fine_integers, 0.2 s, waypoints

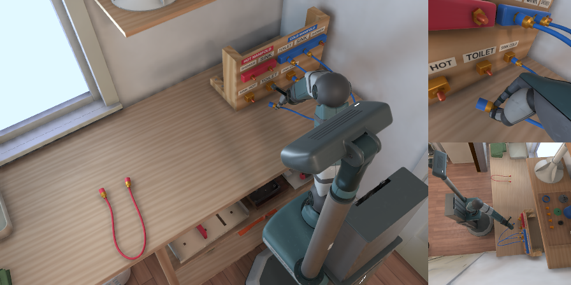R 546 -233 66, 33 32 -89, 40 -90 -18, 1, tips 15 35 124, 16 57 125, 7 45 63. Base. Camera -252 579 1273, 53 -31 -79, -57 -82 -5
54613,-23326,6579,-27702,-5233,-5799,69,1477,3527,12420,1586,5731,12529,661,4461,6328,0,0,0

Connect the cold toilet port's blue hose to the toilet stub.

54566,-26315,7249,-27463,-3186,-5525,1,1683,4954,11962,1816,4233,11944,659,4504,6304,5,0,-1
